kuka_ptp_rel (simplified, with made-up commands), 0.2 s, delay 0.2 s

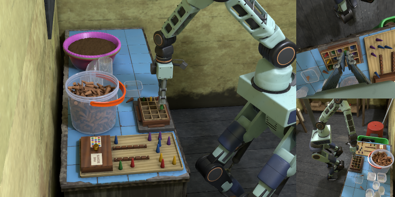R joints 11 40 -39 119 43 37 -58, 338 -284 111, 0 1 -100, 37 93 1, 7. Torso joints 264. Base. Camera 1174 1014 1109, -43 -72 -54, -87 49 3

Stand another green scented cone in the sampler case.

PTP_REL {A1 2.46, A2 1.15, A3 -0.12, A4 -1.64, A5 0.31, A6 0.82, A7 -2.12}
